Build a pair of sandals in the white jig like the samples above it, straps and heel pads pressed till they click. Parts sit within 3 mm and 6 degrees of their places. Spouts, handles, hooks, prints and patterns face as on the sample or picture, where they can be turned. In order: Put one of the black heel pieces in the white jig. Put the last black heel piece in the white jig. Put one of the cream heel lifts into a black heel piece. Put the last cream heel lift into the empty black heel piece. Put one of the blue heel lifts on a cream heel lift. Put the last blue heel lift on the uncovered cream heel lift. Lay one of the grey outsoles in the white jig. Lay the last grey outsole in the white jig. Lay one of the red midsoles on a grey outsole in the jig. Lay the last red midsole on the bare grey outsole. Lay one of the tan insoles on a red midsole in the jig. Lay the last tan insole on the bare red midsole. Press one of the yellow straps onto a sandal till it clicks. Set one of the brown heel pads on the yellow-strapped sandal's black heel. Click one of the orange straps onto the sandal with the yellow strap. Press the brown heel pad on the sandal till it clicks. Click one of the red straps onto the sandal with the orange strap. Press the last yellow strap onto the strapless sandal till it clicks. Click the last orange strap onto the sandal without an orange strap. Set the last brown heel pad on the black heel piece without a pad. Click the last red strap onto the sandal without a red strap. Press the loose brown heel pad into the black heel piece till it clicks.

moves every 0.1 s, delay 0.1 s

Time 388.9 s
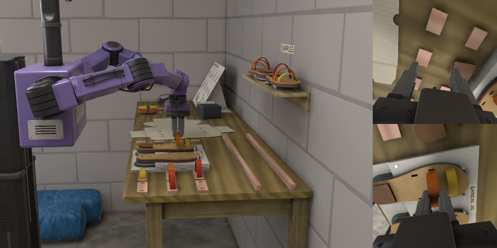C512 R492606688500600500600500510017e463536610 L491612734500600500528500404061e417529762

R500509500
R500508500
R500508500
R500512500
R500517499
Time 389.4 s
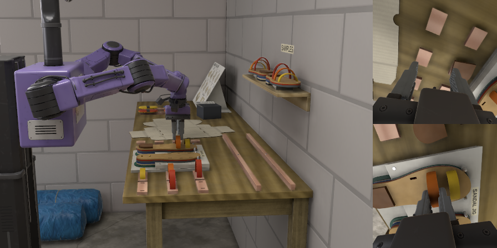C512 R492609688500600500600500510017e463537611 L491612734500600500528500404061e417529762

R500517499
R500517500
hold
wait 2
R500509500
R500503500
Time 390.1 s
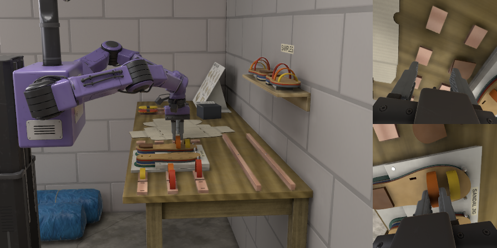C512 R492609688502600500600498510017e463537611 L490612733501600500528500404061e417529762

R500501500
R500501500500500502510
R500501500500500502507
hold
R500499500
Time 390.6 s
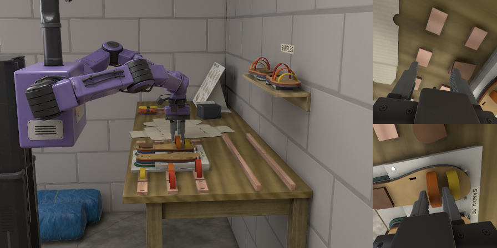C512 R492609688501600500600499510024e463537611 L491612734500600500528500404061e417529762

R500498499
R500492499e501499498
R500485499e501496497
R502480493
R504480484500500500506
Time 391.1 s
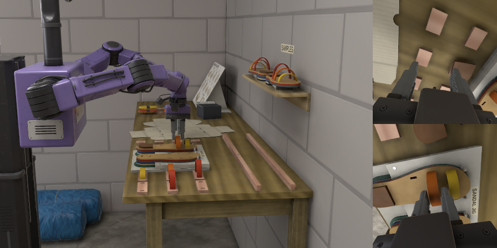C512 R492607688500600500600500510024e463537611 L491612734500600500528500404061e417529762

R509486466
R514494448
R519500435e515487441
R520503429e513491436
R520505427e510496436
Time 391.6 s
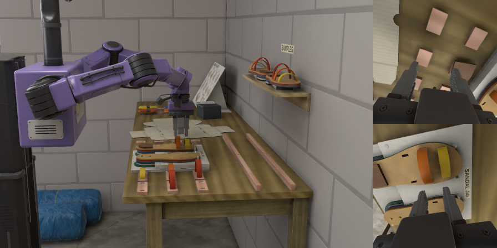C512 R496603675500600500600500510030e467531598 L491612734500600500528500404061e417529762

R520506427499501500500e505497437
R520506427e501499438
R521506427e498501441
R520507427e495503443
R520508429e492504446
